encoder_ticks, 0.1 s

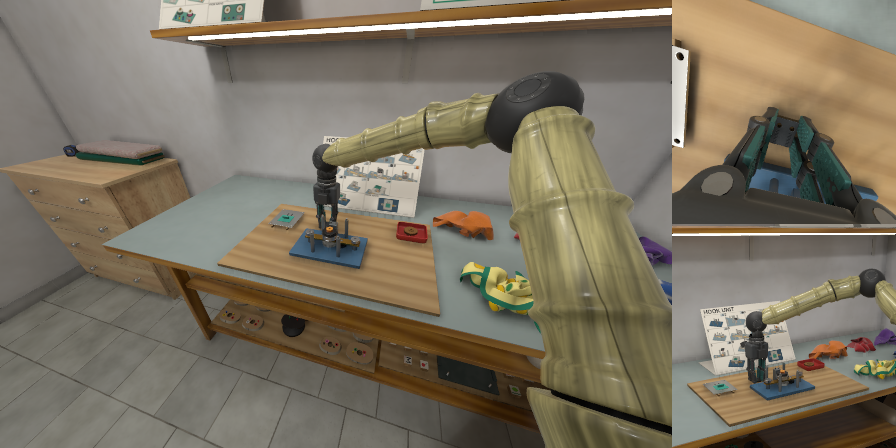R joints 126 19 46 85 -49 -68 67, 834 -66 33, -1 0 -100, -39 -92 0, 27. Torso joints 396. Base. Head -7 32. Camera 139 -11 466, 84 -10 -54, -12 -99 0
3487,2259,2567,3010,1489,1271,2807,27,396,0,0,2048,1968,2417

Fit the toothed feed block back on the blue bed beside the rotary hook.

3495,2259,2569,3005,1496,1260,2802,22,396,0,0,2048,1968,2417
